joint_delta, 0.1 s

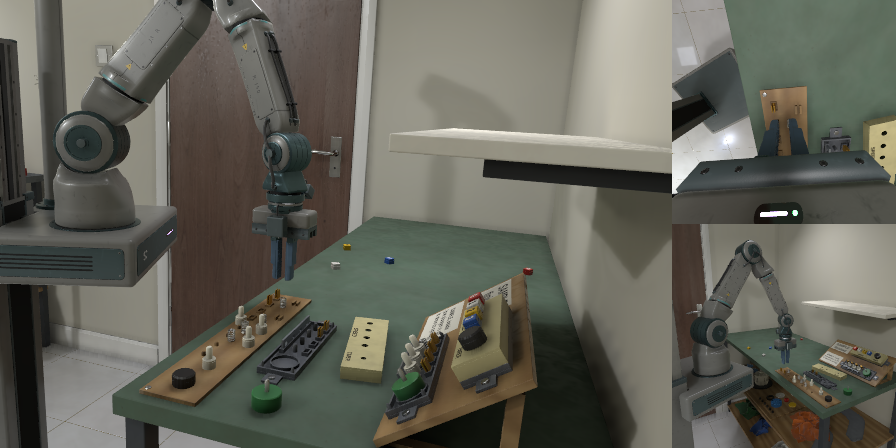R joints -3 31 -20 129 26 24 -107, 433 -100 867, 1 0 -100, 93 -37 1, 14. Torso joints 536. Base. Camera 450 -1057 1164, 8 98 -20, 100 -7 6

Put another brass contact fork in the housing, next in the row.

R480502506522521477503500 B500500500
